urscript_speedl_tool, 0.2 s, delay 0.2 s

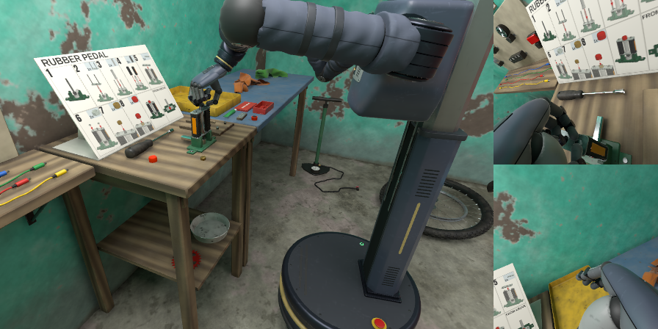R -6 101 1181, -74 57 -36, -48 -7 88, 96, tips 15 -12 123, 21 106 124, 4 106 125, -13 107 122, -28 104 102. L -123 272 865, 0 100 0, 95 0 31, 0, tips 18 -35 106, 19 -55 108, 7 -44 69, -9 -40 60, -20 -39 55. Base. Camera 1190, 1 48 88, 100 -3 0

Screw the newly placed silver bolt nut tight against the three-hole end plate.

speedl(in_tool([0.000, 0.000, 0.000, 0.00, 0.00, 0.00]), a=5) # right
rq_move(0) # right
set_thumb([0.000, 0.000, 0.000]) # right
set_index([0.000, 0.000, 0.000]) # right
set_middle([0.000, 0.000, 0.000]) # right
set_ring([0.000, 0.000, 0.000]) # right
set_little([0.000, 0.000, 0.000]) # right
speedl(in_tool([0.005, -0.004, 0.003, -0.02, -0.03, 2.05]), a=5) # left
rq_move(255) # left
set_thumb([0.000, 0.000, 0.000]) # left
set_index([0.000, 0.000, 0.000]) # left
set_middle([0.000, 0.000, -0.010]) # left
set_ring([-0.005, -0.005, -0.004]) # left
set_little([-0.002, -0.005, -0.006]) # left
set_base([0.000, 0.000, 0.00])
